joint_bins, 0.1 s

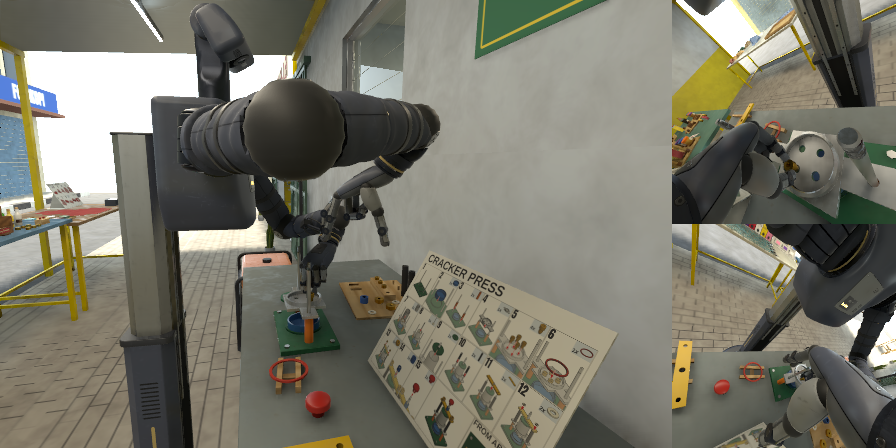R joints 86 72 -80 120 -51 97 90, 319 -266 332, 1 0 -100, -80 60 0, 96, tips 15 -12 123, 24 104 125, 6 106 125, -10 40 66, -21 39 59. L joints 29 27 -58 116 75 -88 -62, 276 14 121, -2 -3 -100, 67 74 -4, 5, tips 15 -33 124, 16 -61 126, 7 -45 63, -10 -43 56, -22 -42 51. Torso joints 849. Base. Camera 162 -871 466, 20 97 -17, 98 -20 1

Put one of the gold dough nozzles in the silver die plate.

128 128 128 128 128 128 128 255 128 128 128 128 128 128 128 128 128 128 128 128 128 128 128 128 128 128 128 128 128 127 0 128 128 128 128 128 128 128 128 128 128 128 128 128 128 128 128 128 128 128
